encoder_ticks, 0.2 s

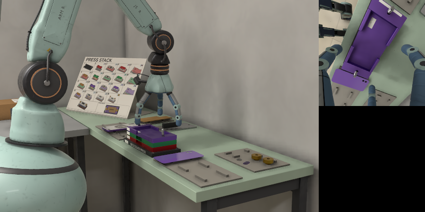R joints 25 5 128 15 39 -12, 314 -126 104, 4 8 -100, 91 -41 1, 134, tips 0 -75 147, 65 37 147, -64 38 147. Torso joints 206. Base. Camera -693 -953 374, 76 62 -17, 63 -78 -2
2331,2101,3505,2222,2486,1907,134,0,-75,147,65,37,147,-64,38,147,206,0,0,2048

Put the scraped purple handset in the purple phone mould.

2286,2090,3503,2200,2487,2031,111,0,-63,147,54,31,147,-55,31,147,206,0,0,2048
